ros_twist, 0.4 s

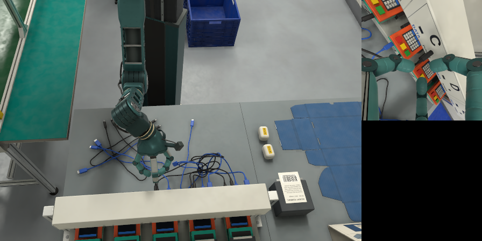R 542 270 197, 55 31 -78, 76 -56 32, 28, tips 0 -22 137, 20 11 137, -19 11 137. Base. Camera 838 427 1086, -50 -15 -85, -35 94 4

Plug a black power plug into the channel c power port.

twist: {linear: {x: 0.000, y: 0.000, z: 0.049}, angular: {x: 0.00, y: 0.00, z: 0.00}}
gripper: {position: 0.027}
thumb: {thumb_x: 0.000, thumb_y: 0.000, thumb_z: 0.000}
index: {index_x: 0.000, index_y: 0.000, index_z: 0.000}
middle: {middle_x: 0.000, middle_y: 0.000, middle_z: 0.000}
cmd_vel: {linear: {x: 0.000, y: 0.000}, angular: {z: 0.000}}
